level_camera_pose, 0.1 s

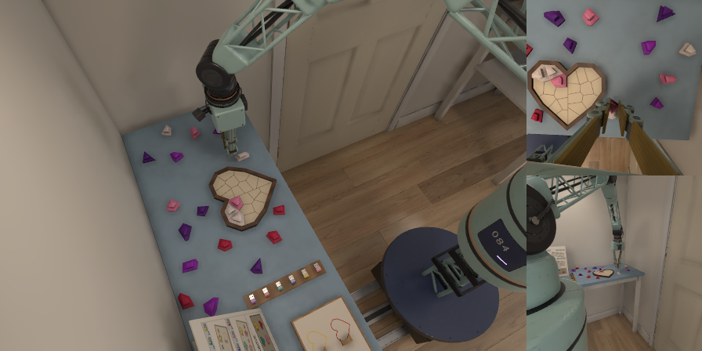R -100 904 626, 0 100 2, -35 -2 94, 19. Base. Camera 986, 1 87 50, 100 -1 0
R475726407500600502465498594019 B500500500

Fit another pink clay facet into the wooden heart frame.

R475727394500600500492500600015
